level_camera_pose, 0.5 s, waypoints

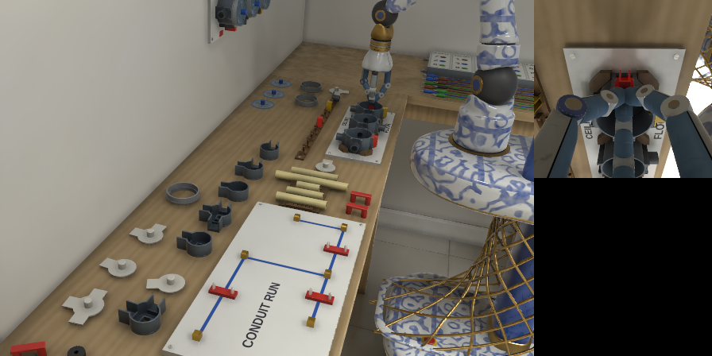R 349 593 1596, 0 100 1, 68 0 -73, 0, tips 0 -5 145, 5 5 145, -6 5 147. Base. Camera 655, 2 49 87, 100 -5 0
R587648649500600501568500427000t500500500i500500500m500500500 B500500500

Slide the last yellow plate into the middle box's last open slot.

R588645649500600500568500427029t500483501i514506501m487506499
